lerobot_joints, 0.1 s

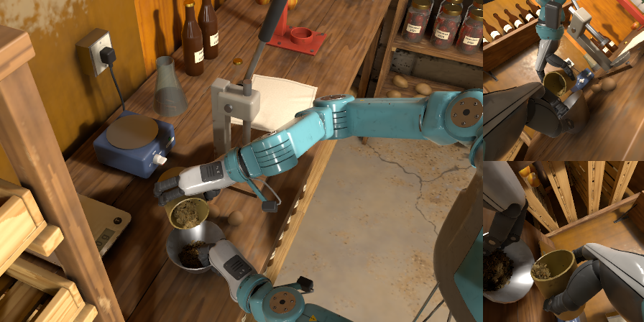R joints 48 54 -30 113 16 -79 31, 593 -398 111, 30 -41 -86, 94 -3 34, 71, tips 16 4 124, 21 90 125, 4 90 125. L joints 88 -17 -107 40 2 9 88, 574 -278 45, 22 -55 -81, -30 75 -59, 0, tips 15 -37 124, 22 -51 125, 5 -53 125. Torso joints 267. Camera 703 201 826, -26 -65 -71, -93 36 1
{"right_j1.pos": 47.8, "right_j2.pos": 53.8, "right_j3.pos": -30.4, "right_j4.pos": 113.0, "right_j5.pos": 15.7, "right_j6.pos": -79.3, "right_j7.pos": 31.3, "right_grip.pos": 74, "right_thumb_x.pos": 15.9, "right_thumb_y.pos": 3.7, "right_thumb_z.pos": 124.4, "right_index_x.pos": 21.3, "right_index_y.pos": 89.8, "right_index_z.pos": 125.4, "right_middle_x.pos": 4.1, "right_middle_y.pos": 90.5, "right_middle_z.pos": 125.3, "left_j1.pos": 87.7, "left_j2.pos": -17.4, "left_j3.pos": -106.9, "left_j4.pos": 39.9, "left_j5.pos": 2.4, "left_j6.pos": 9.2, "left_j7.pos": 88.1, "left_grip.pos": 0, "left_thumb_x.pos": 15.3, "left_thumb_y.pos": -36.8, "left_thumb_z.pos": 124.1, "left_index_x.pos": 21.7, "left_index_y.pos": -51.1, "left_index_z.pos": 125.2, "left_middle_x.pos": 4.7, "left_middle_y.pos": -52.8, "left_middle_z.pos": 125.2, "t1.pos": 267.0}

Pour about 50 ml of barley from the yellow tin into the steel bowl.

{"right_j1.pos": 46.2, "right_j2.pos": 55.1, "right_j3.pos": -26.3, "right_j4.pos": 111.7, "right_j5.pos": 22.1, "right_j6.pos": -76.3, "right_j7.pos": 32.9, "right_grip.pos": 59, "right_thumb_x.pos": 17.1, "right_thumb_y.pos": 41.0, "right_thumb_z.pos": 119.4, "right_index_x.pos": 20.4, "right_index_y.pos": 66.2, "right_index_z.pos": 123.5, "right_middle_x.pos": 4.5, "right_middle_y.pos": 77.0, "right_middle_z.pos": 123.5, "left_j1.pos": 87.7, "left_j2.pos": -17.3, "left_j3.pos": -106.8, "left_j4.pos": 40.1, "left_j5.pos": 2.4, "left_j6.pos": 9.1, "left_j7.pos": 88.0, "left_grip.pos": 0, "left_thumb_x.pos": 15.4, "left_thumb_y.pos": -46.7, "left_thumb_z.pos": 121.1, "left_index_x.pos": 20.2, "left_index_y.pos": -44.8, "left_index_z.pos": 123.1, "left_middle_x.pos": 4.1, "left_middle_y.pos": -49.0, "left_middle_z.pos": 123.0, "t1.pos": 267.1}
